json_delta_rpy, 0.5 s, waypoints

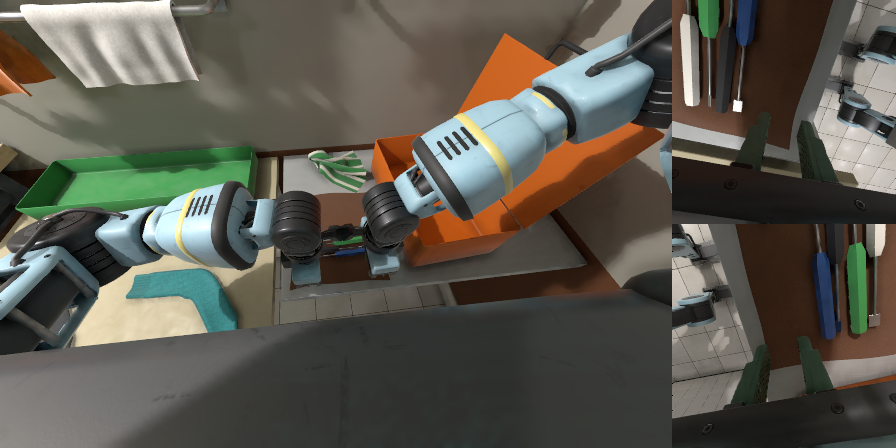R 371 -109 826, 2 -1 -100, 100 4 2, 30. L 363 32 827, 1 0 -100, -100 -3 -1, 30. Base. Head -6 57. Camera 178 -7 1310, 54 -5 -84, -10 -99 0

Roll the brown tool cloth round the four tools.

{"right": {"position": {"x": -2.1, "y": -0.7, "z": -10.4}, "rotation": {"roll": -0.1, "pitch": 0.5, "yaw": -0.6}}, "left": {"position": {"x": 5.0, "y": -0.5, "z": -10.9}, "rotation": {"roll": 0.0, "pitch": -0.1, "yaw": -0.1}}, "base": {"forward": 0.1, "left": -0.1, "turn_left": 0.0}}
